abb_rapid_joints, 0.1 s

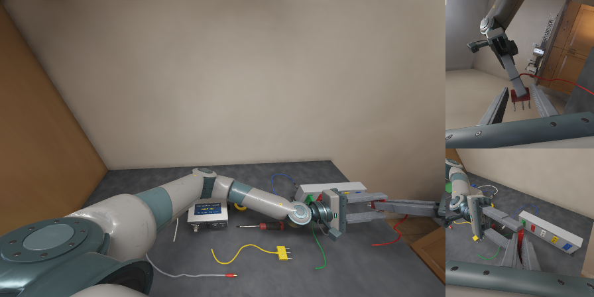R joints 47 57 -37 104 -80 70 -26, 626 -265 245, 25 69 -67, 88 -46 -15, 11. L joints 56 12 -88 98 -51 -28 -138, 616 -258 248, 51 -85 14, -31 -33 -89, 56. Torso joints 805. Base. Head 29 38. Camera 132 39 694, 69 39 -61, 48 -87 0
T_ROB_R: MoveAbsJ [47.3,57.4,-36.8,103.5,-79.9,70.3,-26.4], vmax, fine, tool0;
T_ROB_R: g_MoveTo 10.8;
T_ROB_L: MoveAbsJ [56.4,11.9,-87.7,97.8,-51.4,-27.8,-137.8], vmax, fine, tool0;
T_ROB_L: g_MoveTo 55.7;
Set_torso [805.4];
Set_base [0.0,0.0,0.0];
Set_head [29.0,37.5];

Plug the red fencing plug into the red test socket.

T_ROB_R: MoveAbsJ [47.3,57.4,-36.8,103.5,-80.0,70.3,-26.3], vmax, fine, tool0;
T_ROB_R: g_MoveTo 0.0;
T_ROB_L: MoveAbsJ [56.0,11.9,-87.4,97.7,-52.3,-27.6,-137.6], vmax, fine, tool0;
T_ROB_L: g_MoveTo 67.8;
Set_base [0.1,0.1,0.0];
